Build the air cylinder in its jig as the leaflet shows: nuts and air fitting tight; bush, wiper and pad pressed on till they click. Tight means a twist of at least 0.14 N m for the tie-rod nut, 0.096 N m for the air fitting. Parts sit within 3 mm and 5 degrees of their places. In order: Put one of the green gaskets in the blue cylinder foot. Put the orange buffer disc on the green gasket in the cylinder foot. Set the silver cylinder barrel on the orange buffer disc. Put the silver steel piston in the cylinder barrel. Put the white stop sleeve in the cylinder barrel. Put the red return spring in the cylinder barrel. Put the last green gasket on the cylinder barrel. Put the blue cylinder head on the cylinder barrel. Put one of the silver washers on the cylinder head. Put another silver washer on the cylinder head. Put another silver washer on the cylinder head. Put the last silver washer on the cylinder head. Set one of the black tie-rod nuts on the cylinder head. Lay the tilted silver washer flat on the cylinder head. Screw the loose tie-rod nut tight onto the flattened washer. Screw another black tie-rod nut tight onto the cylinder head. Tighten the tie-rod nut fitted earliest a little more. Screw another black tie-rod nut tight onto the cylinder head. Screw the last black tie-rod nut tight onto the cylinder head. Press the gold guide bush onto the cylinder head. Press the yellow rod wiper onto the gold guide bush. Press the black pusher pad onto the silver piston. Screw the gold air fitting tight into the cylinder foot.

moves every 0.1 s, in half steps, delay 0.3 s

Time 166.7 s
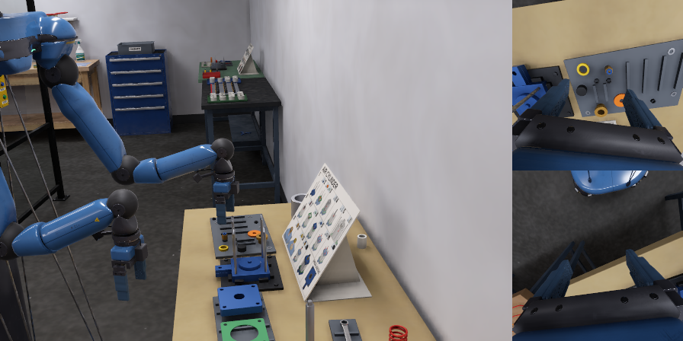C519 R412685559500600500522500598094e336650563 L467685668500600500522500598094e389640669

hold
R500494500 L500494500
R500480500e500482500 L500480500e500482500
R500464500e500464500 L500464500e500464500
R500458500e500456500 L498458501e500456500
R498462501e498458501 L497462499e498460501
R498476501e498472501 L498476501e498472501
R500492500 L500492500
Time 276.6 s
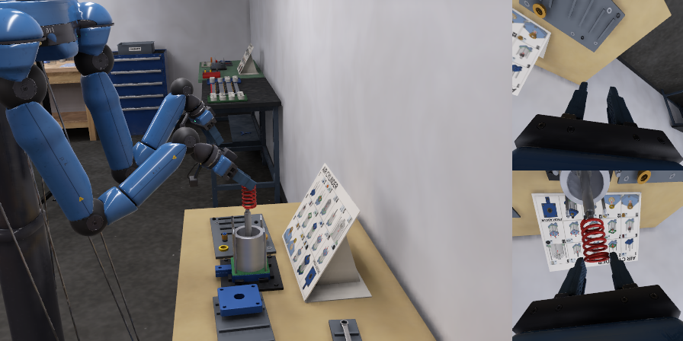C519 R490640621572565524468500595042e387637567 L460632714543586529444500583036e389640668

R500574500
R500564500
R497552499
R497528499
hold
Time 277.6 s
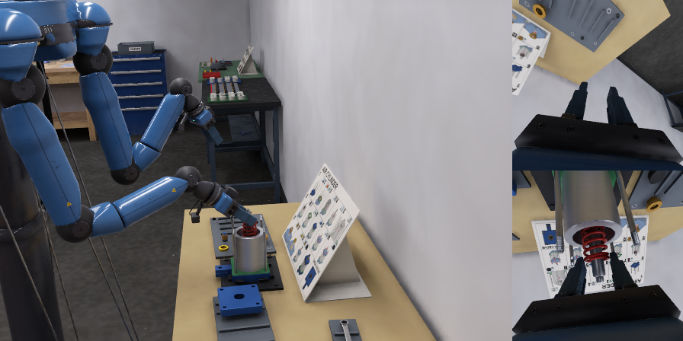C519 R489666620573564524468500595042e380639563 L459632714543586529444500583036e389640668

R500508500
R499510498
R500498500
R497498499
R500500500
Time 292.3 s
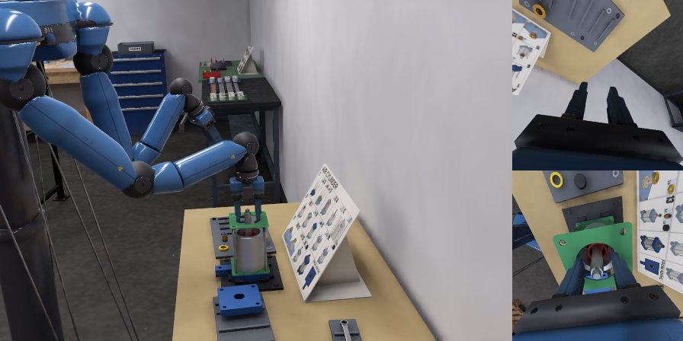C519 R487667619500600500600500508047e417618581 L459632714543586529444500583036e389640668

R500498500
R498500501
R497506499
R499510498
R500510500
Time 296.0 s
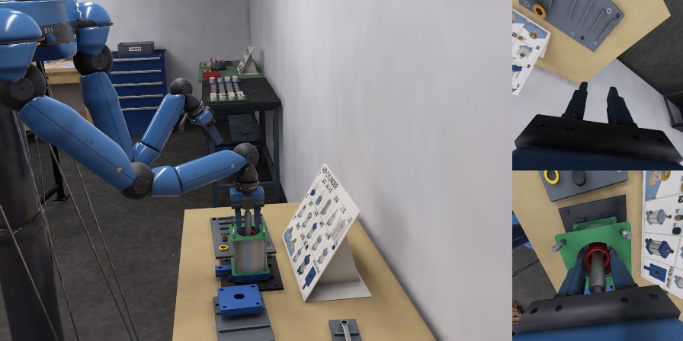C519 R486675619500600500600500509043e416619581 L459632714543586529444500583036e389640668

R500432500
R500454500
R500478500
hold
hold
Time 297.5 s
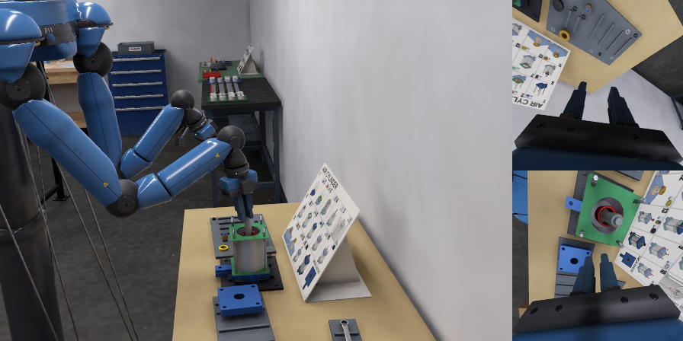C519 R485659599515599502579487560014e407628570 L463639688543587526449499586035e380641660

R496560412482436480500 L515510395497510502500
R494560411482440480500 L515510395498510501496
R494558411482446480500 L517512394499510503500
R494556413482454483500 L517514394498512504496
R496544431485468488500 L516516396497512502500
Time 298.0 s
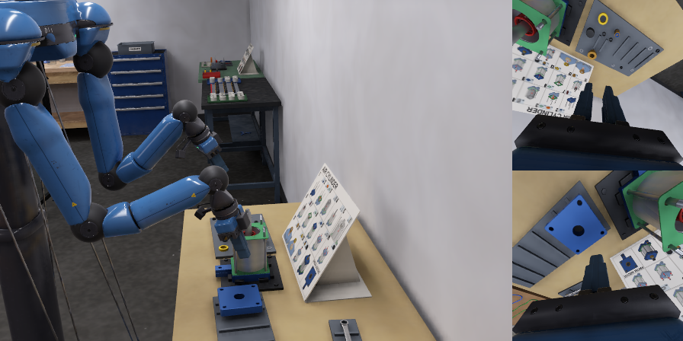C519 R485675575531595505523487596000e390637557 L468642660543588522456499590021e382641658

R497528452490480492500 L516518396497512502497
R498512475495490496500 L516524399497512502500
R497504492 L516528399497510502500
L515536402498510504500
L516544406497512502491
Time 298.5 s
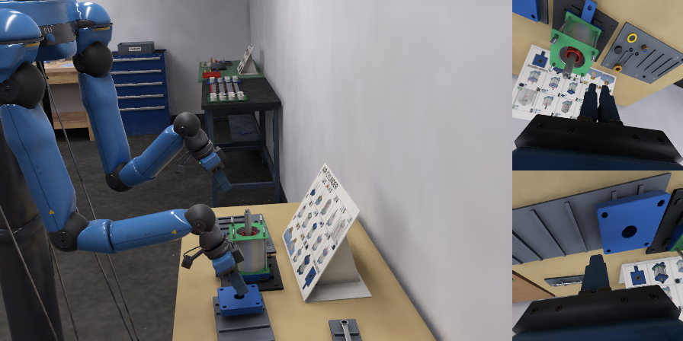C519 R484688554542591507485499599000e379640552 L472646630543589517466498594009e389640652

L514556412497512502500
L513566420498510501500
L510578434498510501500
L510586449497510502500
L508592464497508502500
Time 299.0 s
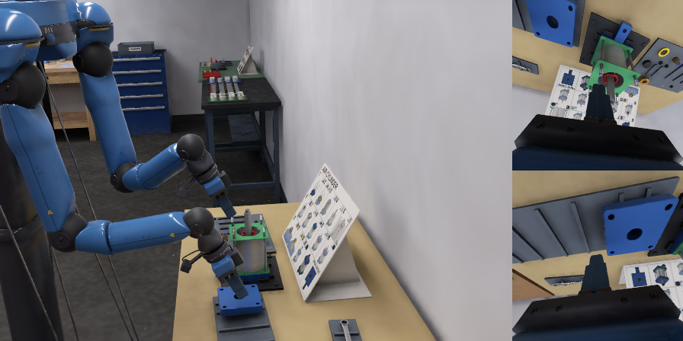C519 R483689553542591507484500599000e379640552 L476660602542590511476499597000e395637643

L505592475497506499500
L503576486497504499500
L502554496
L501528502
R500500500
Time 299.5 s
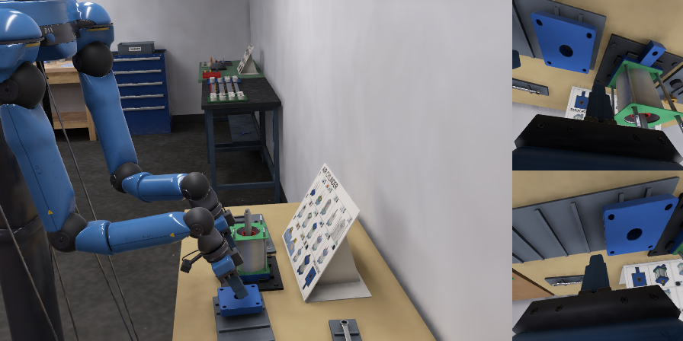C519 R483689553542591506484500599000e379640552 L478682591542590508483499598000e396637641

hold
hold
R499524503500502500500 L500524500500504500500
R497548507500504500500 L500548500500508500500
R497556507 L498556501
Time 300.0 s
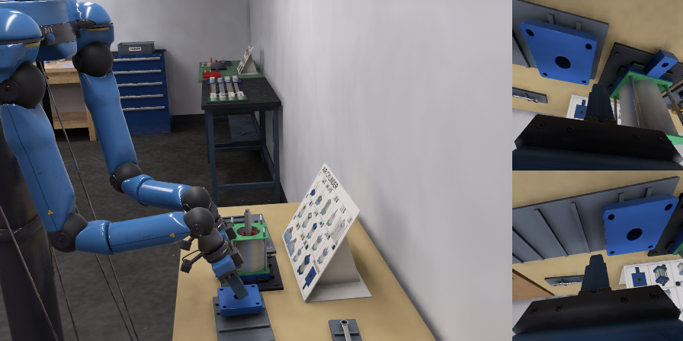C519 R483689553542591507484500599000e379640552 L478689590542591507483500599000e395637641

R499552506500502500500 L500552500500502500500
R499542506 L501542497
R498530508 L500528493
R498514511 L500514488
R497504514 L502504484
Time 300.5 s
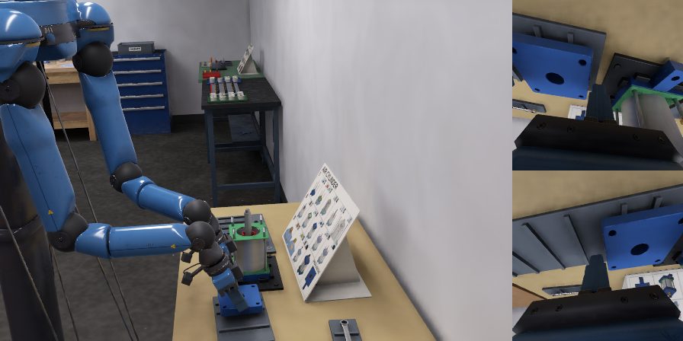C519 R483700555542591506486500599000e379640552 L478700590542591506487500599000e396637641

R498498516 L502498484
R498498518 L502498482
R496500519
L502498482
R498502518
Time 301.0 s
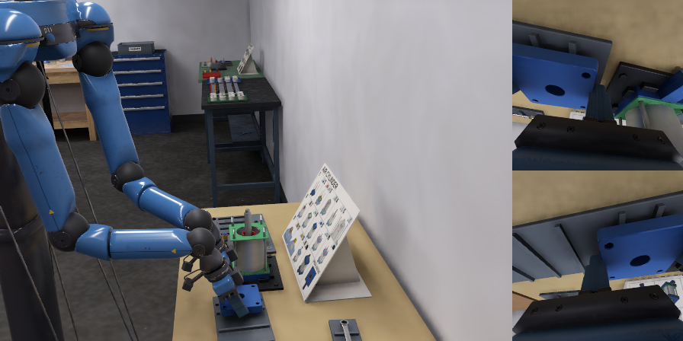C519 R483704556542591504487501599000e379640553 L478705589542591507487499599000e397636639

hold
R498496518 L502494482
R498476518 L502474482
R498452518 L502448482
R497432521 L505424485
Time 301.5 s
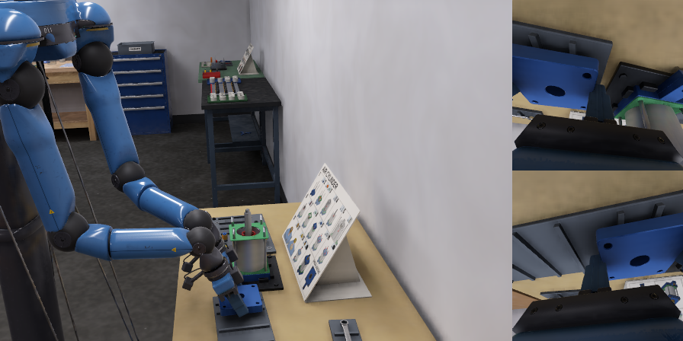C519 R483704557542591503487503599000e379640553 L478705589542591508486498599000e398636639

R497424525 L504416488494504499500
R498422530 L506414494
R500422536506498498500 L507416500
R502424544 L509418506
R503426548507498500500 L509420511494504499500
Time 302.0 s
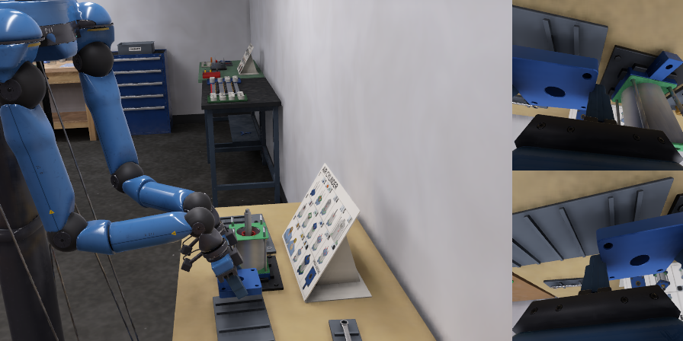C519 R483690558542591503488503599000e378640553 L478691590541591508486497599000e396637640

R503428553 L508422516
R504430557506498498500 L509424521
R503432563 L509428525494506499500
R503434567506498498500 L510432530
R505438571 L510436534
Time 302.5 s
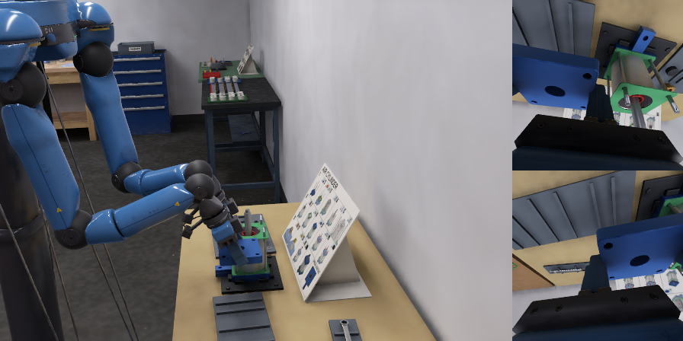C519 R484669567542591502489502599000e383639555 L480669599541591508487497599000e396637643

R506442575 L511440538
R506446579506498498500 L510444541494504499500
R506448582 L512448545494506499500
R505454585 L512454547
R507460588506496498500 L511460550
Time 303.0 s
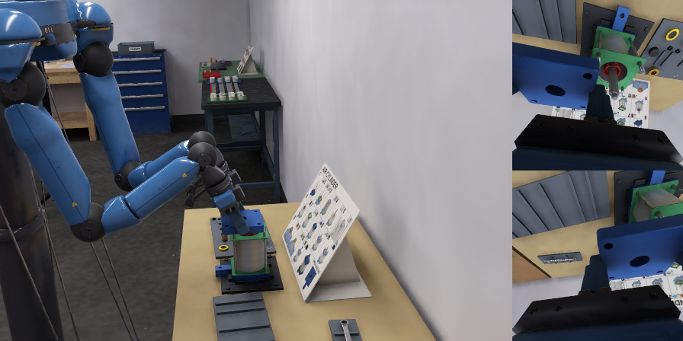C519 R486654581542591501491502600000e392636560 L483654613541591507489497599000e398638646

R507474591506498498500 L512474555494504499500
R506488589 L512488552
R504506572 L508506535494506499500
R501518549 L506520513
R497512533 L501514494
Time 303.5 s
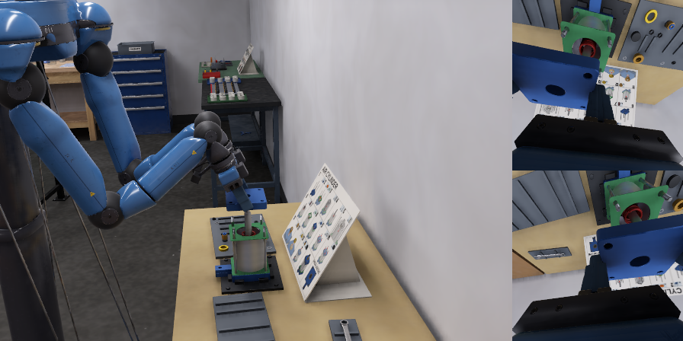C519 R488647600542591501493502600000e400632569 L486647632541591506490498599000e399638651

L499500484
hold
R496494519
R497494521
R497494521 L499496484
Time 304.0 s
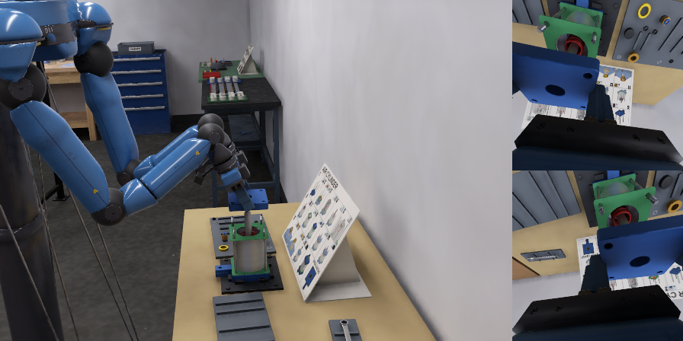C519 R489651604542591501493502600000e400632570 L486651636541591506491498600000e397639653

R495510522504494500500 L496512483494502499500
R494532520506492501500 L494534483493500500500
R493544519 L492546481493500500500
R493544519 L497544481
R495528518 L500528481
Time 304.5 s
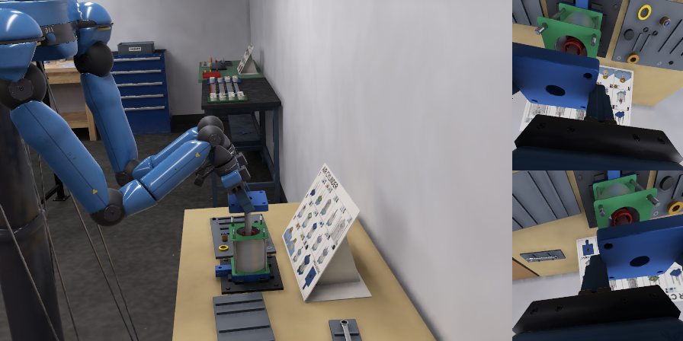C519 R489654604542591501492503600000e399632570 L486654636541591506490498599000e396639653

R496508519504496500500
hold
hold
hold
R496494519 L501496483
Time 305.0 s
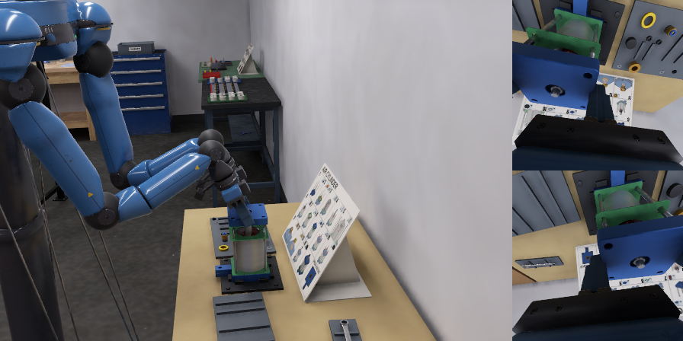C519 R488663604541591501491503600000e396634569 L485663636540591506489498599000e391640655

R497498521 L501500483
R497502521 L501502483
R497502521 L501502483
R497502521 L501502483
R496502519 L501502483
R496502519 L500502481
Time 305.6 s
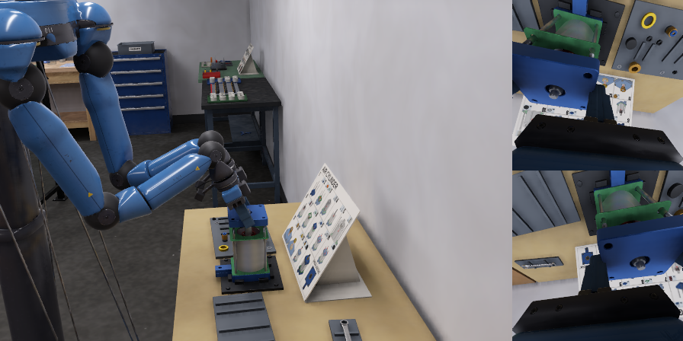C519 R488664604541591501491503600000e396634569 L485664636541591506489498599000e391640655

R496504519 L500504481
L498502482
hold
hold
R494500520 L498502482
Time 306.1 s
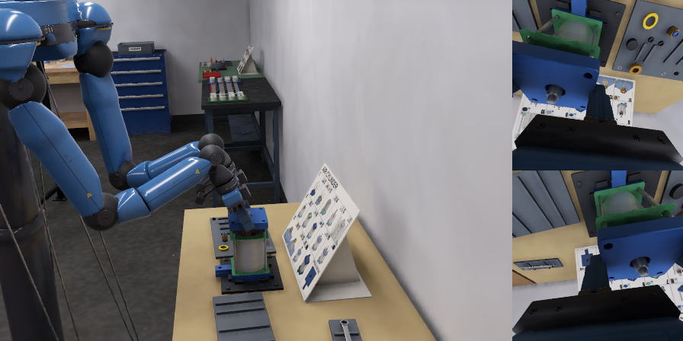C519 R488666604541591501491503600000e395634568 L486666636541591506489498599000e390640655

R494508520 L498510482
R496512519 L498514482
R496514519 L498512482
R496512519 L498512482
R494514520 L498520482
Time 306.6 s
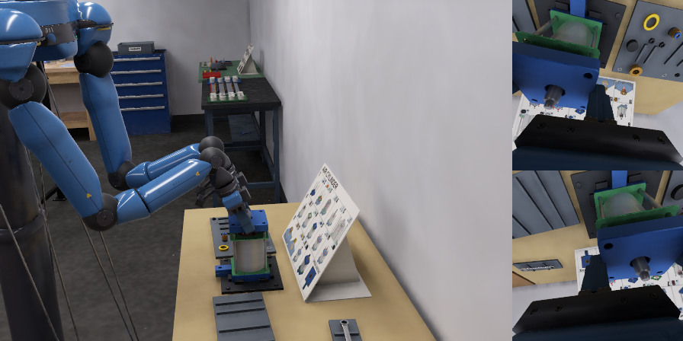C519 R488669604541591501491503600000e395634568 L486669636541591506489498599000e389640655

hold
R497498521
L498494482
hold
R495494518 L499492484
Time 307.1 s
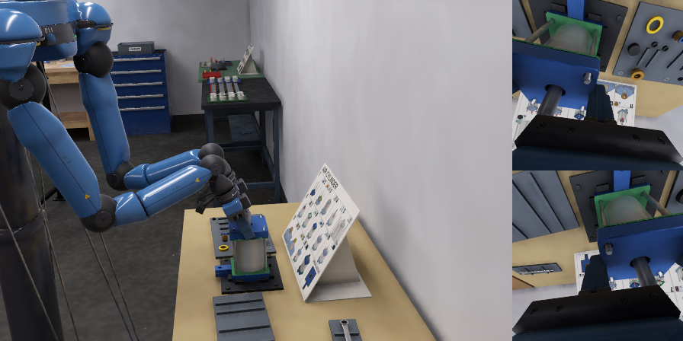C519 R489673604541591501491503600000e394635568 L486673636541591506489498599000e388640656

R497494509 L498492494
R498490497 L497490507
R498480489 L497480514
R498466482 L495468518
R499444479 L496446519500500500500
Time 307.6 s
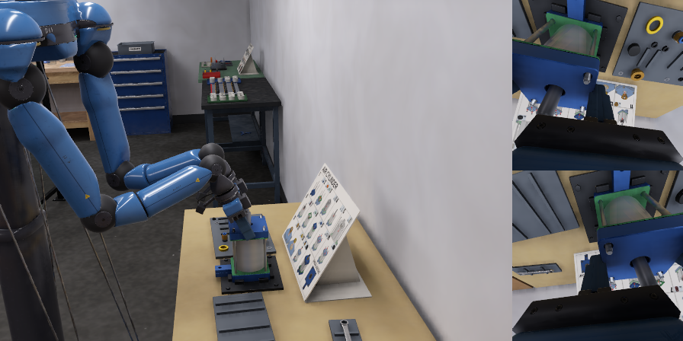C519 R488673604541591502490502600000e394635567 L486673636541591505490499599000e387640656

R503426479 L499426520
R505430482 L501428516
R503446486 L501444513
R500468493 L500470507
hold
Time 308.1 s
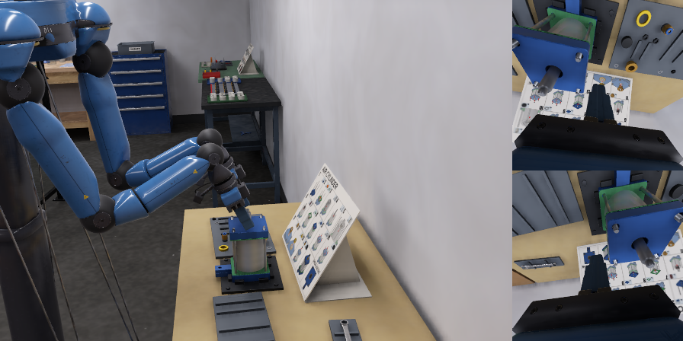C519 R488659599542591504489500599000e396634566 L485659641542591504490500600000e391640656

hold
hold
R489496479500504500500 L493510519497494502500
R479492454500506500500 L486522540493486504514
R467486431500510500500 L477536560489474505506
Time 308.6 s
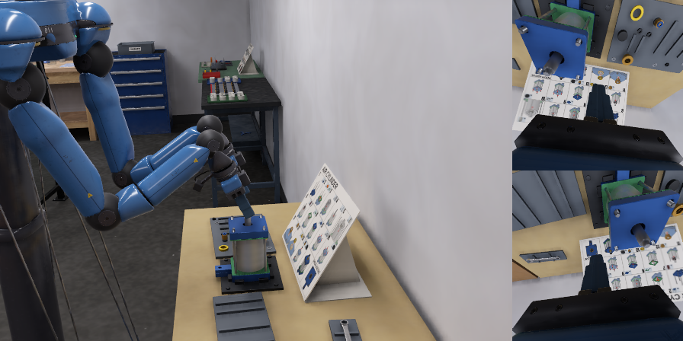C519 R489653598541591504489500599000e398633567 L485654642541591504490500600000e393640656

R456482414498514501500 L470544575485464507509
R453482406498518501500 L465548582483456511500
R454482403498520501500 L465550585480450513500
R453482402498522501500 L466552584481444515508
R455484401498524501500 L468550583484440515513
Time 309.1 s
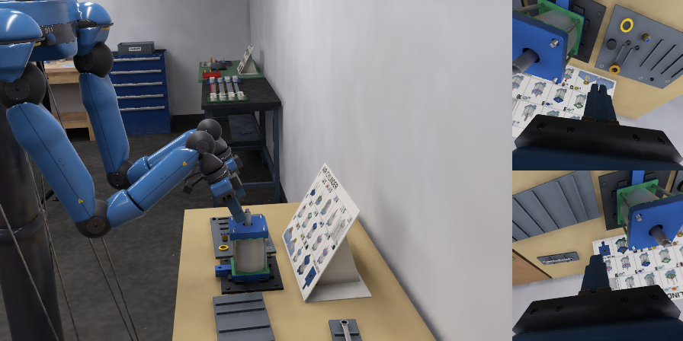C519 R481650581541591500499501600000e389637560 L479662657536593503468509594011e385641659

R456484402498526501500 L466550584484438515500
R456482402497528499500 L465550585485436517505
R452482400497528499500 L465550585488436518500
R452482400496528498500 L466550584491438515503
R453482402496528498500 L467548586493442514500
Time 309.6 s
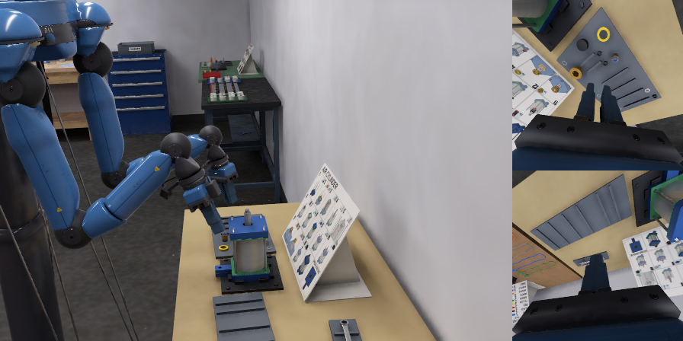C519 R468645554540591491520501598000e380640553 L470677680521598501422516560020e383641661

R455480401496528498500 L467548586495444515500
R455482401496528498500 L468548583497450514500
R455482401497528495500 L471544576499460510500
R455480401497526495500 L476534563500472507500
R452480400497524495500 L483524544502482506500
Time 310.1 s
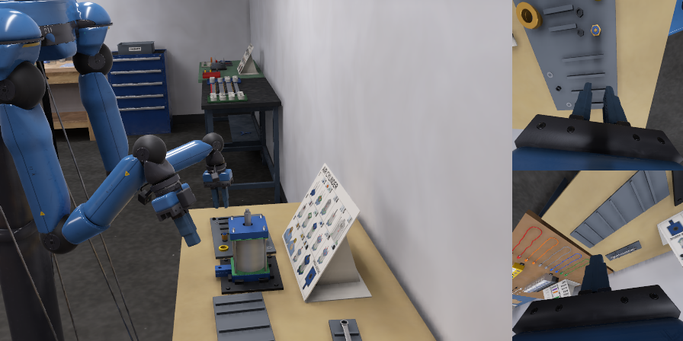C519 R455640527538590479545502589000e374641550 L460691704505600500400505507023e388640666

R452482400497524495500 L493512522
R454482399497522495500 L499502506
R456482402497518495500
R459482407495516496500
R465486425496512498500
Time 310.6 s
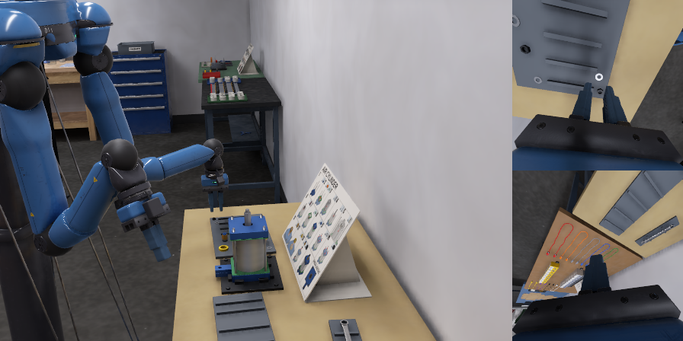C519 R442635500537588469564501577000e373640547 L455698716500600500401500487023e390639670

R475490447499508498500
R487492473
hold
hold
R500500500
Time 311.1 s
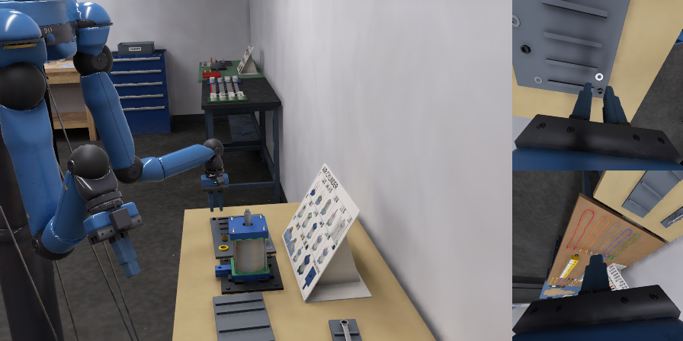C519 R433632480536586464572499569000e375640541 L455698716500600500401500488023e390639669

L500502500
L499516498
L497532499500498500500
L497544499
L497546499
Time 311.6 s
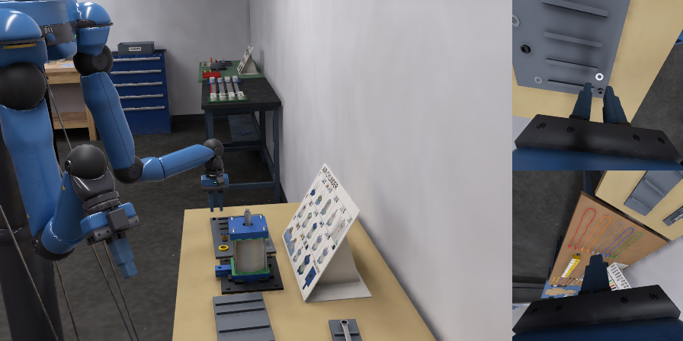C519 R433631480536586463572500569000e375640541 L455699716500600500401500488023e390639669

L499536498
L500522500
L500508500
hold
L500502500500500500497
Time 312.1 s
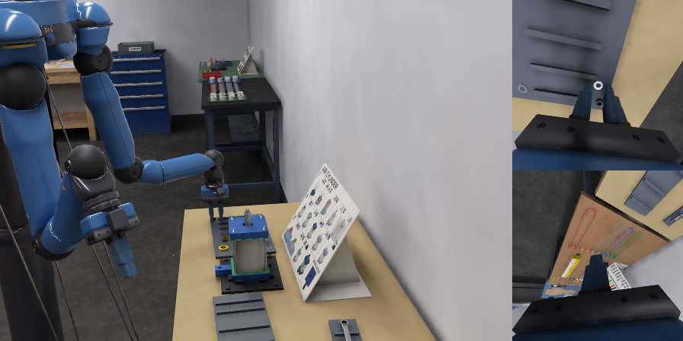C519 R433631480536586463572500569000e375640541 L455709716500600500401500487023e390639670

hold
hold
L500502500500500500497
L500502500500500500497
hold
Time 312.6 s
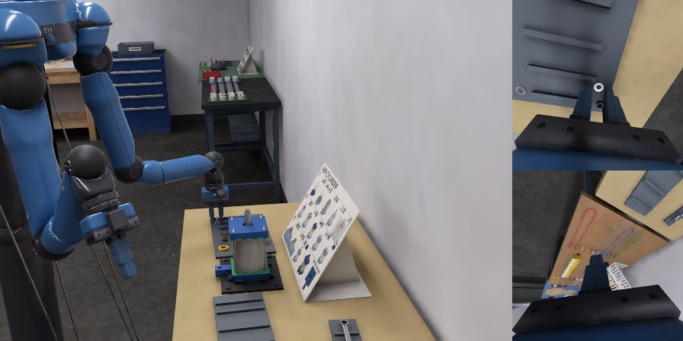C519 R433631480536586463572500569000e375640541 L455710716500600500401500487020e391639670

L498502501500500500497
hold
L499502498500500500497
hold
hold
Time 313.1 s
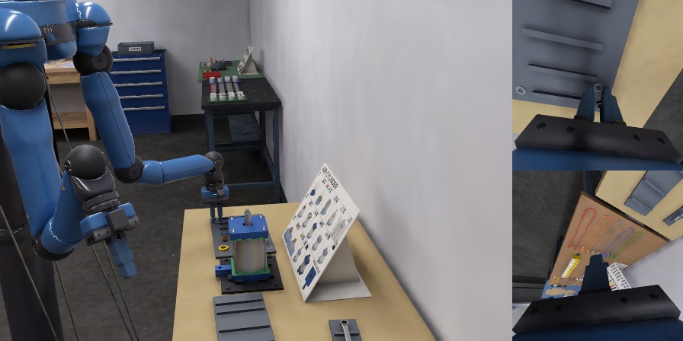C519 R433632480536586463572500569000e375640541 L455710716500600500401500487015e391639670

hold
L499486498500504500500
L500472493500508500500
L506464480499516498500
L509460463499524498500
L514450441501536497500
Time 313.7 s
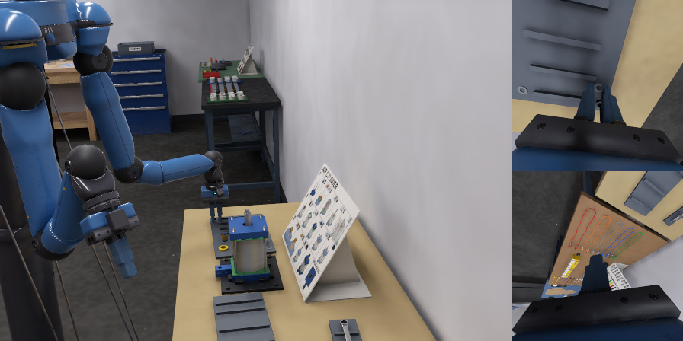C519 R433631480536586463572500569000e375640541 L455707715500600500401500490015e390640669

L518444424501548497500
L521442415500552496500
L521442410500554496500
L522442409501558497500
L522444409502560496500
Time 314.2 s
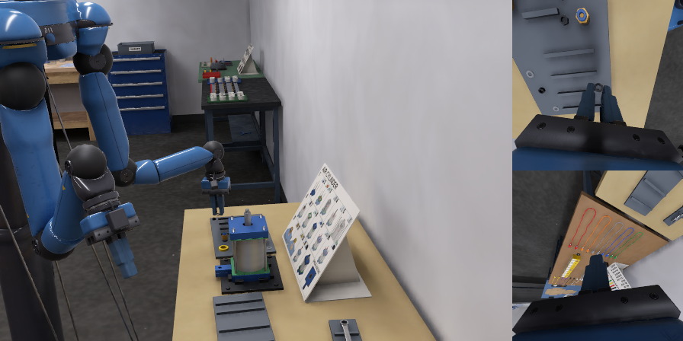C519 R433631480536586463572500569000e375640541 L459693698503600500404503526015e385641664

L524446408501560494500
L523448407501560494500
L523448407502560496500
L523450404504560495500
L525452403503560493500
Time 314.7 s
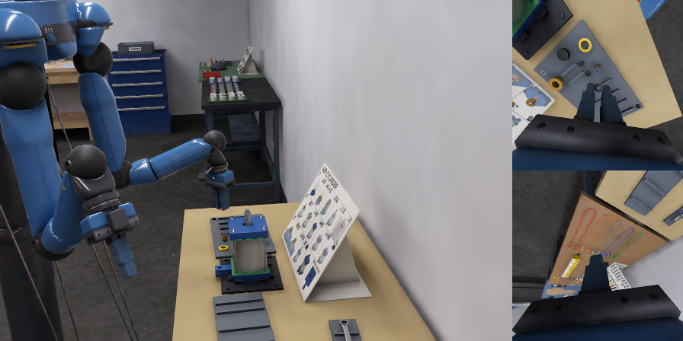C519 R433631480536586463572500569000e375640541 L465678673507600499433505574015e385641661

L525452403503558493500
L527456402503556491500
L525464403503554491500
L521476415503548493500
L517490431503540498500
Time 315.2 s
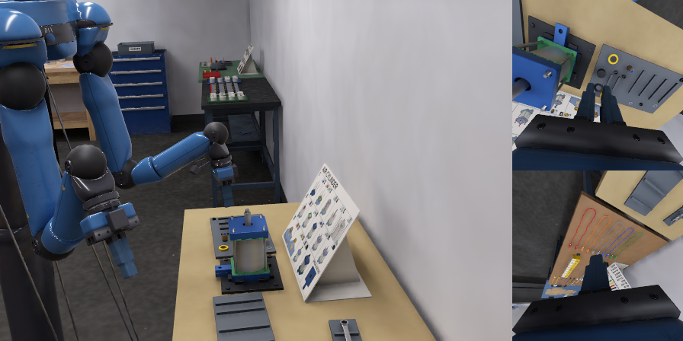C519 R433631480536586463572500569000e375640541 L472665646513599498482504598015e392640657

L511504455503528501500
L505514475504518502500
L503512491501510502500
hold
L498500501500500500500
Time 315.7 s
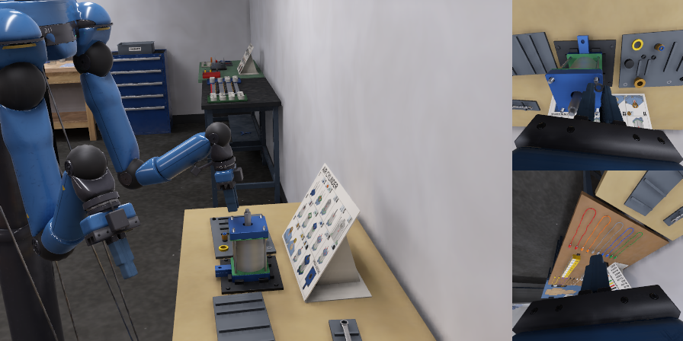C519 R433632480536586463572500569000e375640541 L476663630514599498516500599015e398638653

hold
hold
L500504500
L500510500
L498512501
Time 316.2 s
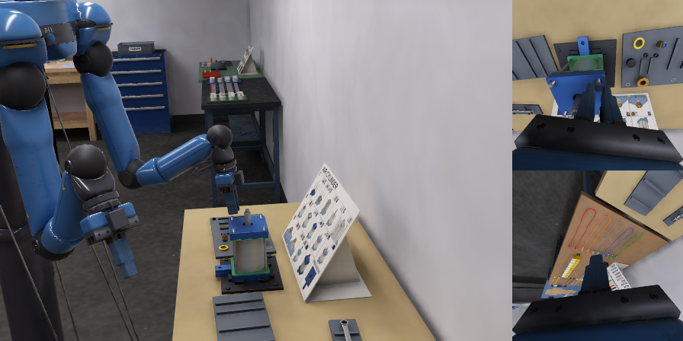C519 R433631480536586463572500569000e375640541 L476664630514599498517500598015e398638653

L498510501
L500508500
L500508500
L500508500
L500508500
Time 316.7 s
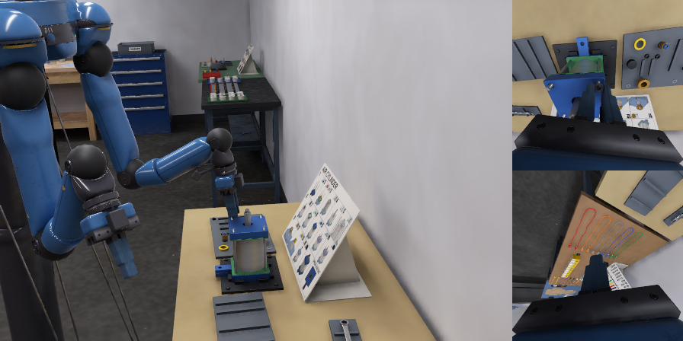C519 R433631480536586463572500569000e375640541 L476667630514599498517500599015e397638653

L498510501
L499508503
L499506503
L500500500500500500500
L498500501
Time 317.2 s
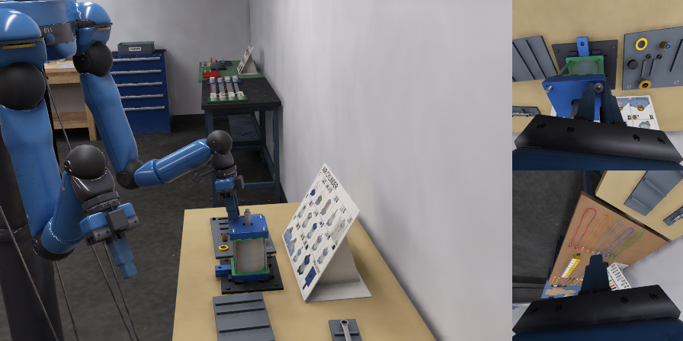C519 R433632480536586463572500569000e375640541 L476668629514599497517500599015e397639653

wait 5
L499502503
L500504504
L500506504
L500506504501500502500
hold
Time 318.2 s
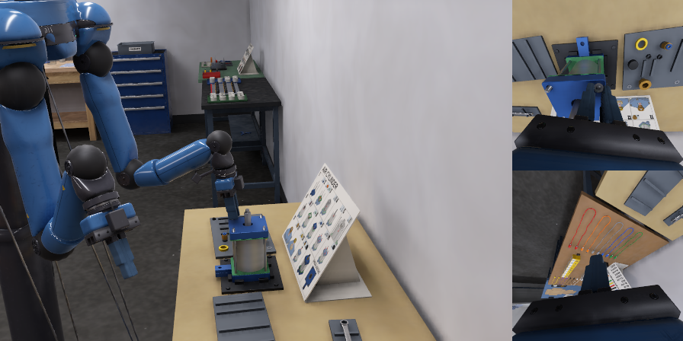C519 R433632480536586463572500569000e375640541 L476668629514599497517500598015e396639653

hold
hold
L502504503
L503502505502500499497
L500500504502500499497
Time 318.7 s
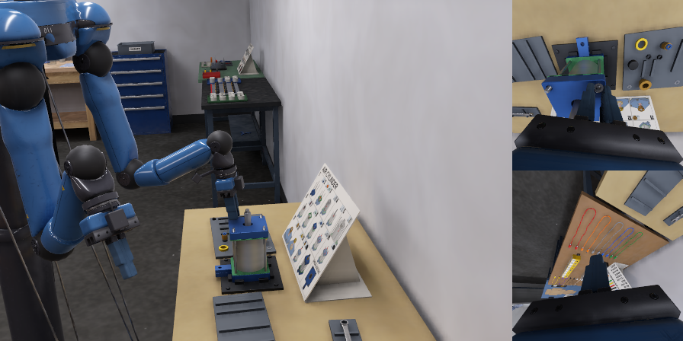C519 R433632480536586463572500569000e375640541 L476668630514599497517500598013e397639653

hold
L498500504500500500500
L497500507500500500497
L496500505
L498500504
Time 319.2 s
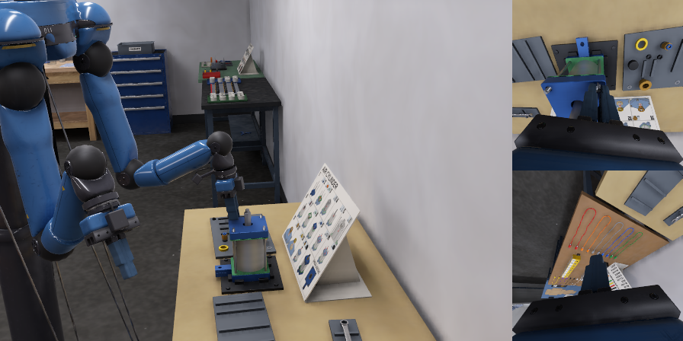C519 R433632479536586463572500569000e375640541 L476669629514599498518500598009e396639653

L498500501
hold
L501500502
L502500503
hold
